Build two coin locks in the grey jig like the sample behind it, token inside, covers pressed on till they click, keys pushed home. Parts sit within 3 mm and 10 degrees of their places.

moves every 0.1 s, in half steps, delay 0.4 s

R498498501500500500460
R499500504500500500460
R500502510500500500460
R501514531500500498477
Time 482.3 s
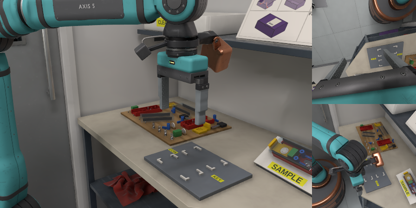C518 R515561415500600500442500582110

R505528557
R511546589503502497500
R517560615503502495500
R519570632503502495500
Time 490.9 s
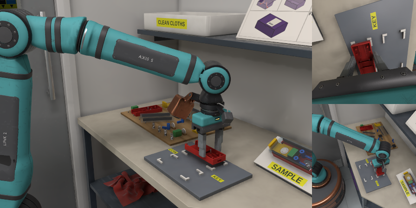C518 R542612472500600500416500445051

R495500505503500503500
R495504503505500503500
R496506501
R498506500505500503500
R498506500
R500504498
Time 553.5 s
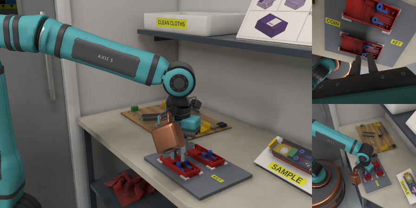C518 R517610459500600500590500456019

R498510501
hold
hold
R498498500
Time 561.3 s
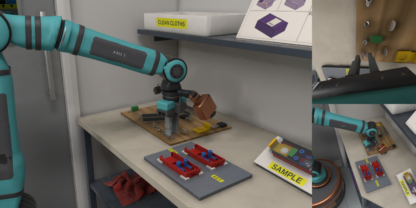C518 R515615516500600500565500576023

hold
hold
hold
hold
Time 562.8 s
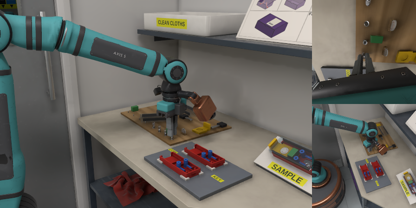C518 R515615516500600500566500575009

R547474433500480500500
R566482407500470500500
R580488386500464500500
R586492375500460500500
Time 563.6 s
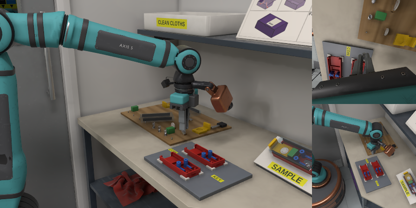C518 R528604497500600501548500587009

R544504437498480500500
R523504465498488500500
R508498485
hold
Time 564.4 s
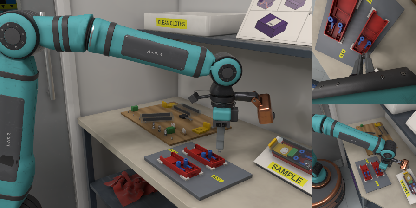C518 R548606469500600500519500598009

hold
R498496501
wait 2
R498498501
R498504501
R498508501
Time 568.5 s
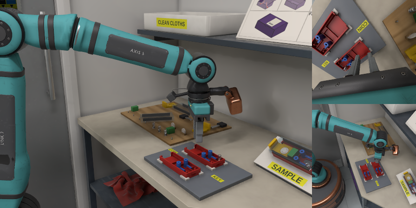C518 R531609494500600500484500599023

R431510594501462502500
R448512570501472502500
R467510543502482500500
R483506520
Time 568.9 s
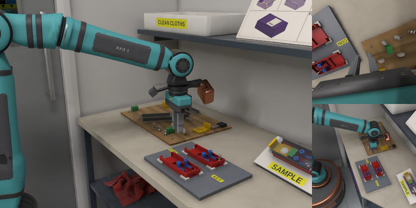C518 R516609515501600499456501590023

hold
hold
hold
hold
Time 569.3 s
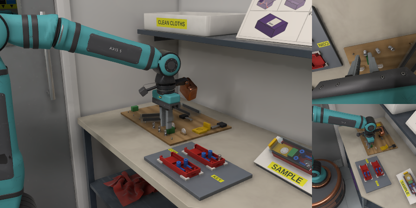C518 R509611525500600500444501583023

hold
hold
hold
R500498498
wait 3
R496500499
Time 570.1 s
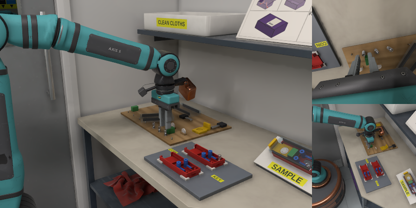C518 R509612525500600500444500583023

R496504499
R496510499
R498514500
R498514500
R498512500
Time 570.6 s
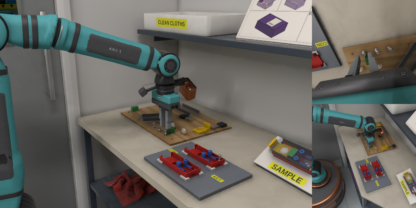C518 R509612525500600500444500583023

R498508500
R498504500
hold
hold
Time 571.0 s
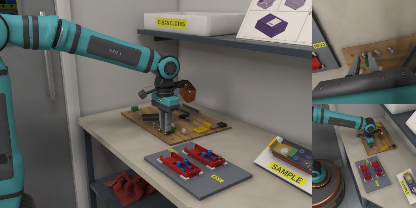C518 R509615525500600500444500583023

R498498500500500500485
hold
hold
hold
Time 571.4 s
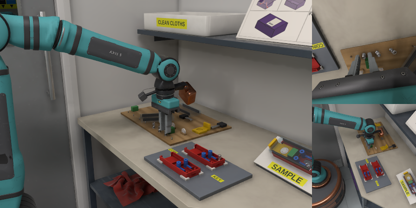C518 R509616525500600500444500583023

hold
R500498500500500500497
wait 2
R498498500
hold
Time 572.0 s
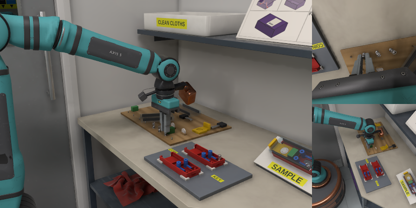C518 R509616525500600500444500583009

R498494500
R498486500
R498470500
R499452498
R502446490500502500500
R510456478500506500500
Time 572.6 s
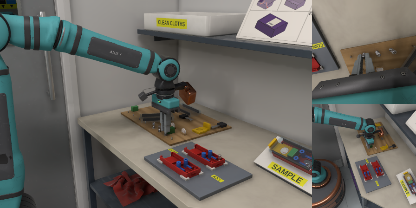C518 R509615525500600500444500583009

R524474452500512500500
R542488422500518500500
R557494393500526500500
R566496376500530500500
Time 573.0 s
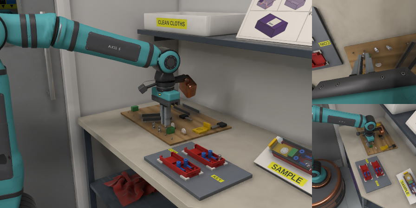C518 R510607523500600500445500584009

R570496367498534500500
R573494363498534500500
R573494363498534500500
R570494365498532500500
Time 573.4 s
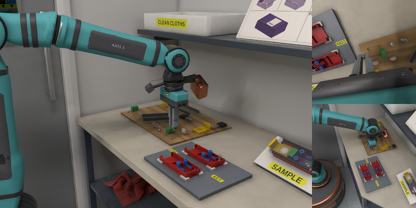C518 R519605506500600501458499591009

R566498374498530500500
R558502391498526500500
R543504418498520500500
R525502448498512500500
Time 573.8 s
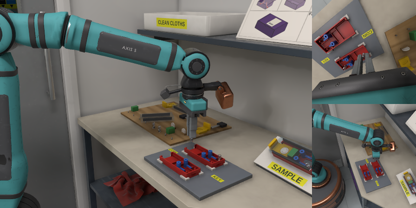C518 R532605482500600501478499598009

R511500474498506500500
hold
hold
R498498500499500498500
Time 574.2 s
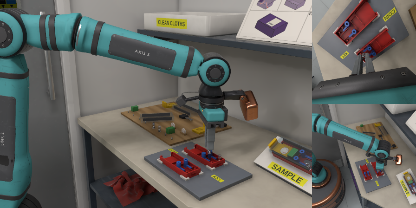C518 R541606465499600501492499600009

hold
hold
R498496501
hold
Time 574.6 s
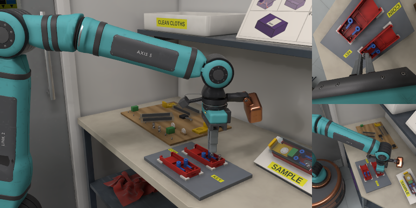C518 R542606464500600500493500600009

hold
R497496503
hold
hold
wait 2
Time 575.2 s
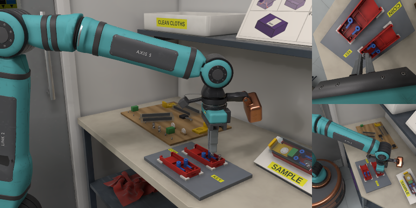C518 R542606464500600500493500600009

R498502500
R498506500
R498510501
R498510501
R498510501
R498508500
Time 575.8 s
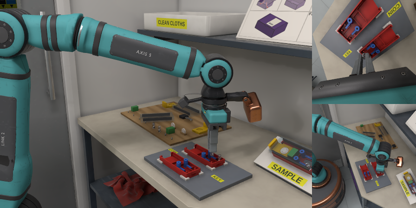C518 R542606464500600500493500600009

R498508500
R498510500
R498510501
R496510501
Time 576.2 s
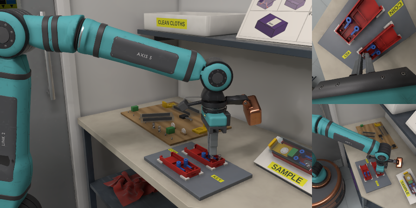C518 R542609465500600500493500600009

R496510501
R496510499
R498512501
R498510501
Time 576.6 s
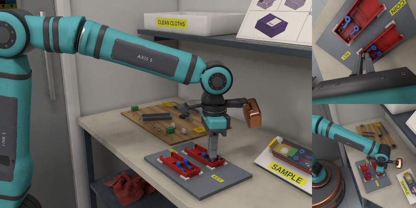C518 R542611465500600500493500600009

R498506501
hold
hold
hold
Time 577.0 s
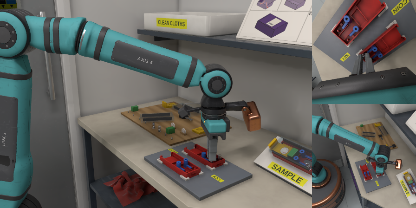C518 R542613464500600500493500600009

R498498501500500500506
hold
hold
R498496500
R498492500
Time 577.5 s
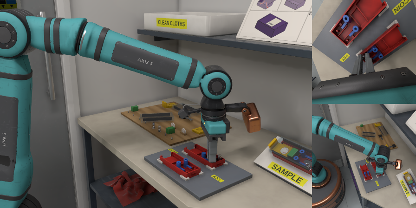C518 R542614465500600500493500600015

R498484500
R498476501
R495470505
R487472518
R477482535
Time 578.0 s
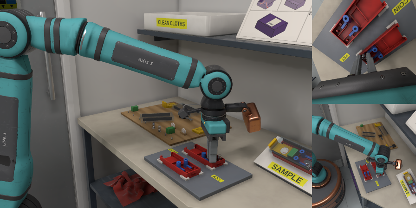C518 R542613465500600500493500600015

R462492563500500500507
R449500588
R438500608
R432498617
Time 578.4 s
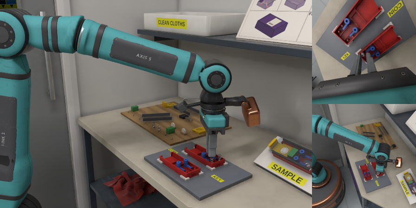C518 R540609467500600500493500600015

R430500619
R429500621
R431500621
R431500621
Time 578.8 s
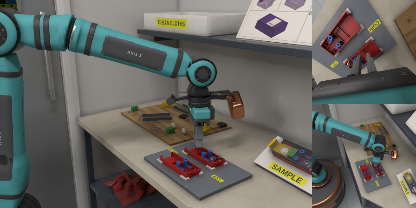C518 R530609485500600499493501600017

R431500621
R431502621
R435504612
R443506597
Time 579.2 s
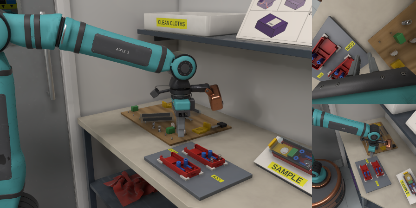C518 R518609507500600499493501600022

R458506572
R472506547
R486504523
hold
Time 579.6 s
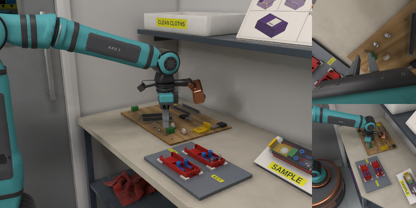C518 R507610528500600499493501600022

hold
hold
hold
hold
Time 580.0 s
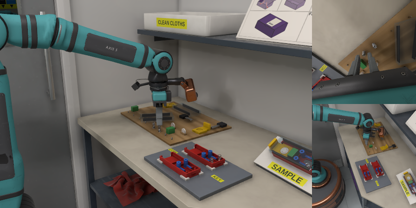C518 R504612534500600499493501600022

R499498498
R499498496
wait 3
R498502500
R498506500
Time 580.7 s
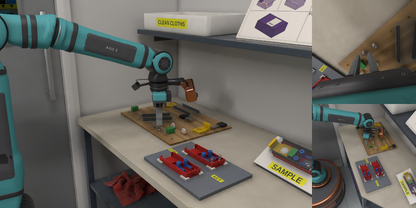C518 R504612533500600500493500600022

R498510500
R498514500
R498514500
R498512500
R500508500
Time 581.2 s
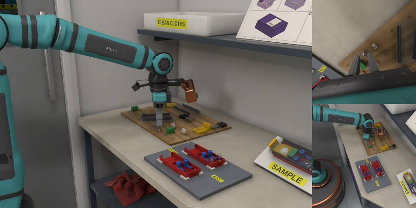C518 R504613533500600500493500600022

hold
hold
R498498500
R498498500500500500485
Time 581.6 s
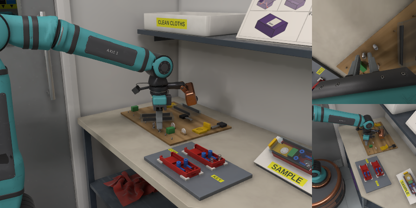C518 R504616534500600500493500600022

hold
hold
hold
hold
hold
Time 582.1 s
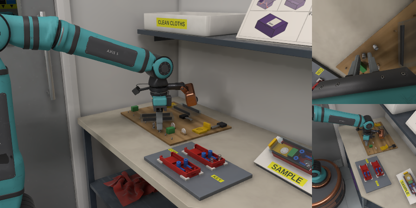C518 R504616534500600500493500600009

R498490500
R498478500
R499460498
R499446496
R502452482
R511466464
